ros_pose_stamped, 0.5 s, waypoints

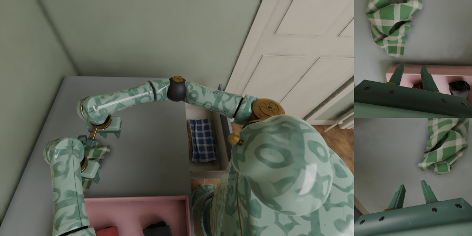R 624 -96 918, 2 -8 -100, 94 33 -1, 42. L 612 83 917, -1 7 -100, -99 -14 0, 42. Base. Camera 301 163 1590, 12 -53 -84, -95 -30 6
right_pose: {position: {x: 0.6242, y: -0.0961, z: 0.9177}, orientation: {x: 0.579, y: 0.814, z: -0.025, w: 0.030}}
right_gripper: {position: 0.0417}
left_pose: {position: {x: 0.6125, y: 0.0833, z: 0.9168}, orientation: {x: -0.754, y: 0.656, z: 0.029, w: 0.022}}
left_gripper: {position: 0.0423}
base: {forward: 0.0000, left: 0.0000, turn_left: 0.000}

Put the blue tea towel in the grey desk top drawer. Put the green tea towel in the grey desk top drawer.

right_pose: {position: {x: 0.6245, y: -0.0963, z: 0.9173}, orientation: {x: 0.579, y: 0.814, z: -0.026, w: 0.030}}
left_pose: {position: {x: 0.6128, y: 0.0833, z: 0.9164}, orientation: {x: -0.755, y: 0.655, z: 0.028, w: 0.022}}
base: {forward: 0.0264, left: 0.0099, turn_left: -0.008}
